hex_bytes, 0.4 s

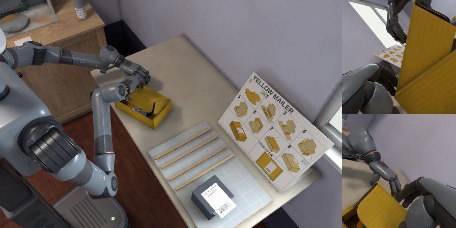R -177 1028 876, 9 97 22, 37 -24 90, 58, tips 17 9 123, 27 84 125, 6 83 124, -16 84 121. L -154 1119 1006, 48 84 -26, -73 55 41, 47, tips 16 -14 124, 26 -78 124, 6 -78 125, -15 -79 121. Base. Camera 2019, 0 81 59, 100 0 0

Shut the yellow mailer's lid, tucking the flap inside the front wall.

7F380C92B8427F980587380B8327FE7FF7FA7FD8007F28008067C58007FF7FA7FD80080080082080080080080280380D800800800800800800800800800
